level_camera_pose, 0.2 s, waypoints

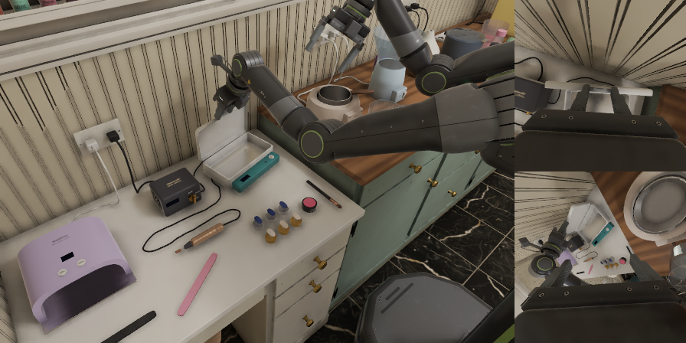R 190 415 928, -52 83 -21, 84 54 6, 110. L -106 574 901, -38 87 32, 64 0 77, 40. Camera 758, 0 67 74, 100 1 0
R547604482448583479584554506110 L474643475462587532564500577040

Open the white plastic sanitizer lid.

L471644477461586533564500577037
